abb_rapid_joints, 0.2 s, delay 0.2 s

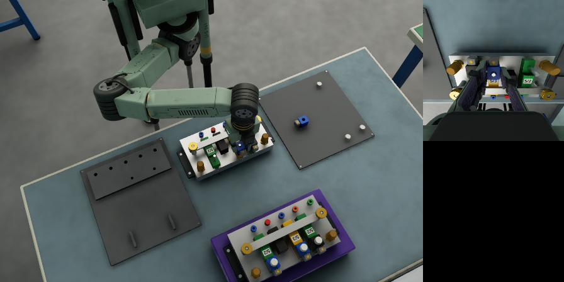R joints 57 107 -70 112 -66 101 -120, 642 22 91, 0 0 -100, 0 -100 0, 25. Torso joints 573. Base. Camera 1079 -246 1149, -41 17 -90, 41 91 -2
MoveAbsJ [56.8,107.4,-70.3,111.7,-66.1,101.0,-119.9], vmax, fine, tool0;
g_MoveTo 25.3;
Set_torso [573.0];
Set_base [0.0,0.0,0.0];

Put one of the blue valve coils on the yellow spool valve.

MoveAbsJ [56.9,106.9,-70.8,112.2,-66.7,100.5,-119.7], vmax, fine, tool0;
g_MoveTo 0.5;
Set_base [-0.1,0.0,0.0];
